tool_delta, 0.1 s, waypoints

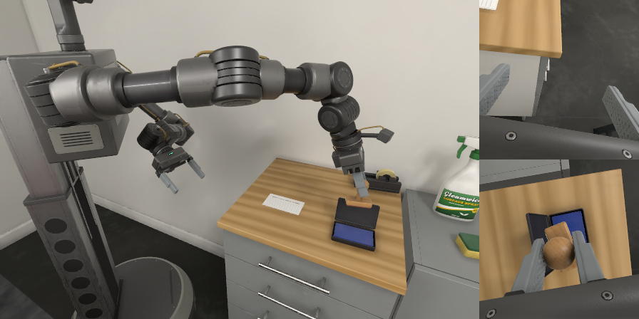R 313 356 550, 39 91 -17, -40 0 -92, 30. L -175 419 702, 65 57 -50, -61 -2 -80, 106. Camera 516, -1 44 90, 100 2 0

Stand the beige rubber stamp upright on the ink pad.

R478510562497500505488 L500501501500500501500
